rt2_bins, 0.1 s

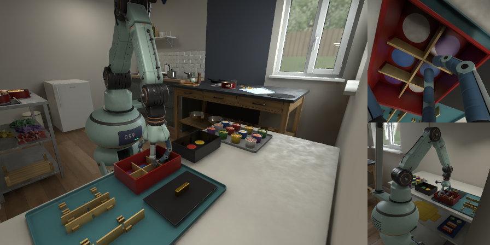R 403 -99 836, -2 0 -100, 100 2 -2, 79, tips 0 -111 126, 13 8 146, -13 8 146. Base. Camera 882 -470 1194, -64 69 -33, 73 68 0

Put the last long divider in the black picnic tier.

0 132 120 137 128 129 137 114 128 128 128 128 128 128 128 128 128 128 128 128
